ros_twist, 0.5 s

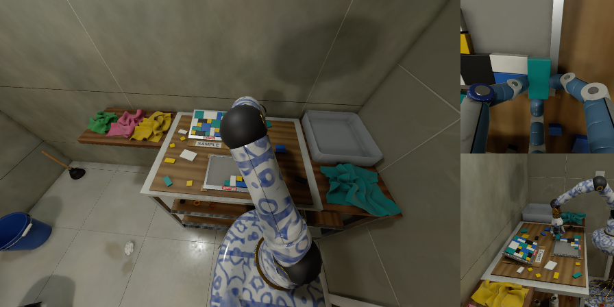R 485 103 65, -13 -1 -99, 86 -49 -11, 26, tips 0 -20 147, 21 12 147, -17 10 146. Base. Head 6 53. Camera 14 159 703, 60 6 -80, 11 -99 0

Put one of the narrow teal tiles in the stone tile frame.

twist: {linear: {x: -0.006, y: -0.010, z: -0.028}, angular: {x: 0.08, y: 0.00, z: 0.02}}
gripper: {position: 0.011}
thumb: {thumb_x: 0.000, thumb_y: 0.002, thumb_z: 0.000}
index: {index_x: 0.000, index_y: 0.000, index_z: 0.000}
middle: {middle_x: 0.002, middle_y: -0.002, middle_z: 0.000}
cmd_vel: {linear: {x: 0.000, y: 0.000}, angular: {z: 0.000}}
head: {pan: 0.00, tilt: 0.00}
